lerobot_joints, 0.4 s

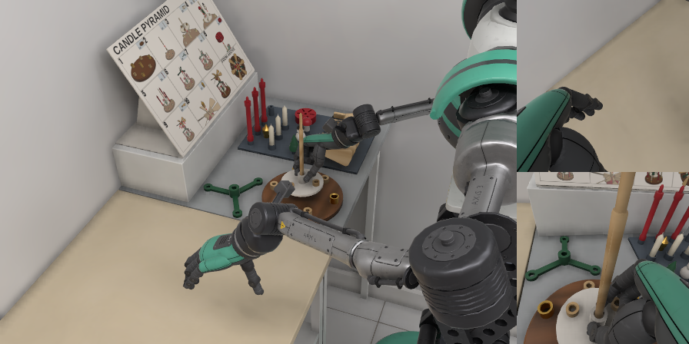R joints -7 30 -29 109 -8 -50 87, 425 -143 82, 26 41 -87, 86 -51 1, 9, tips 16 29 124, 16 62 125, 7 45 63, -10 42 56, -22 42 51. L joints 63 92 -86 122 49 -41 49, 406 358 227, -1 0 -100, -100 0 1, 96, tips 15 12 123, 21 -106 124, 4 -106 125, -13 -107 122, -28 -104 102. Torso joints 443. Base. Camera 45 1028 1075, 31 -72 -62, -93 -35 -6
{"right_j1.pos": -7.4, "right_j2.pos": 30.2, "right_j3.pos": -28.8, "right_j4.pos": 109.4, "right_j5.pos": -8.4, "right_j6.pos": -49.9, "right_j7.pos": 86.8, "right_grip.pos": 10, "right_thumb_x.pos": 15.6, "right_thumb_y.pos": 29.2, "right_thumb_z.pos": 124.0, "right_index_x.pos": 15.9, "right_index_y.pos": 62.0, "right_index_z.pos": 125.4, "right_middle_x.pos": 6.5, "right_middle_y.pos": 44.9, "right_middle_z.pos": 63.2, "right_ring_x.pos": -10.4, "right_ring_y.pos": 42.4, "right_ring_z.pos": 55.7, "right_little_x.pos": -22.0, "right_little_y.pos": 41.5, "right_little_z.pos": 50.8, "left_j1.pos": 63.0, "left_j2.pos": 91.9, "left_j3.pos": -86.3, "left_j4.pos": 122.2, "left_j5.pos": 49.1, "left_j6.pos": -41.4, "left_j7.pos": 49.5, "left_grip.pos": 100, "left_thumb_x.pos": 15.0, "left_thumb_y.pos": 12.0, "left_thumb_z.pos": 123.1, "left_index_x.pos": 21.1, "left_index_y.pos": -105.6, "left_index_z.pos": 124.2, "left_middle_x.pos": 4.0, "left_middle_y.pos": -106.2, "left_middle_z.pos": 125.3, "left_ring_x.pos": -12.5, "left_ring_y.pos": -106.9, "left_ring_z.pos": 121.5, "left_little_x.pos": -28.1, "left_little_y.pos": -104.4, "left_little_z.pos": 102.2, "t1.pos": 442.6, "forward.pos": 0.0, "left.pos": 0.0, "turn_left.pos": 0.0}

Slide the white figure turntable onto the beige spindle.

{"right_j1.pos": -8.3, "right_j2.pos": 31.3, "right_j3.pos": -28.1, "right_j4.pos": 111.2, "right_j5.pos": -7.6, "right_j6.pos": -50.4, "right_j7.pos": 86.7, "right_grip.pos": 19, "right_thumb_x.pos": 15.5, "right_thumb_y.pos": 21.9, "right_thumb_z.pos": 123.9, "right_index_x.pos": 15.9, "right_index_y.pos": 70.8, "right_index_z.pos": 125.3, "right_middle_x.pos": 6.5, "right_middle_y.pos": 43.0, "right_middle_z.pos": 66.2, "right_ring_x.pos": -10.4, "right_ring_y.pos": 42.4, "right_ring_z.pos": 58.7, "right_little_x.pos": -22.0, "right_little_y.pos": 40.5, "right_little_z.pos": 53.8, "left_j1.pos": 63.0, "left_j2.pos": 92.0, "left_j3.pos": -86.3, "left_j4.pos": 122.2, "left_j5.pos": 49.1, "left_j6.pos": -41.4, "left_j7.pos": 49.5, "left_grip.pos": 100, "left_thumb_x.pos": 15.0, "left_thumb_y.pos": 12.0, "left_thumb_z.pos": 123.1, "left_index_x.pos": 21.1, "left_index_y.pos": -105.6, "left_index_z.pos": 124.2, "left_middle_x.pos": 4.0, "left_middle_y.pos": -106.2, "left_middle_z.pos": 125.3, "left_ring_x.pos": -12.6, "left_ring_y.pos": -106.9, "left_ring_z.pos": 121.5, "left_little_x.pos": -28.1, "left_little_y.pos": -104.4, "left_little_z.pos": 102.2, "t1.pos": 442.6, "forward.pos": 0.0, "left.pos": 0.0, "turn_left.pos": 0.0}
